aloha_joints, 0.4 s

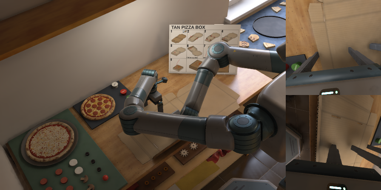R joints 83 -17 -113 95 -122 83 33, 478 209 15, 44 -1 -90, 90 -3 44, 0. L joints 78 34 -92 88 -100 81 -37, 651 203 28, -1 0 -100, -100 3 1, 128. Torso joints 715. Base. Camera -257 834 1279, 59 -38 -71, -61 -79 -9
[1.353, 0.599, -1.607, 1.534, -1.740, 1.412, -0.647, 1.00, 1.452, -0.295, -1.974, 1.665, -2.132, 1.446, 0.571, 0.00, 0.715, 0.000, 0.000, 0.000]

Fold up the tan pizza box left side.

[1.341, 0.566, -1.605, 1.449, -1.721, 1.413, -0.704, 1.00, 1.433, -0.292, -1.993, 1.639, -2.148, 1.420, 0.560, 0.00, 0.714, 0.000, 0.000, 0.001]
